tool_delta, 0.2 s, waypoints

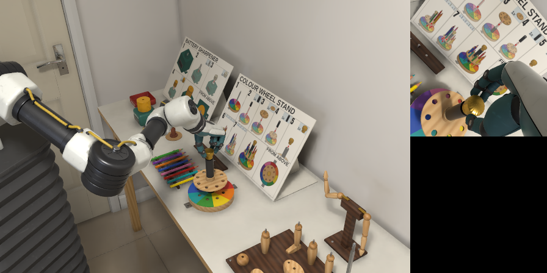R -25 758 1063, 0 100 0, 73 0 69, 25, tips 15 27 124, 24 68 125, 6 67 125, -10 43 56, -22 42 51. Base. Camera 1746, -3 55 83, 100 5 0

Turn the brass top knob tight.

R500499500500499541485t504511498i498493498m500495498r500500500l501499501 B500500500
